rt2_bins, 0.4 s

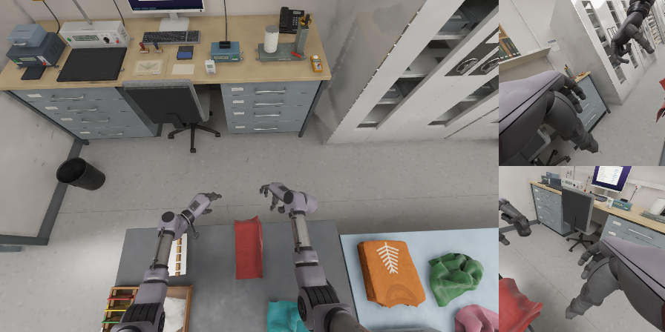R 453 -88 872, -13 41 -90, 94 35 3, 63, tips 10 -9 123, 24 80 125, 5 57 125, -11 41 66, -27 38 59. L 448 152 850, 35 -45 -82, -69 47 -55, 63, tips 10 9 123, 23 -80 125, 5 -57 125, -11 -40 66, -27 -37 59. Base. Camera 220 -2 1755, 41 -1 -91, -3 -100 0

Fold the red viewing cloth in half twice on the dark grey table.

0 118 127 124 133 152 116 88 128 128 128 128 128 128 128 128 128 128 128 128 128 128 128 120 121 126 120 169 142 87 128 128 128 128 128 128 128 128 128 128 128 128 128 128 128 128 128 128
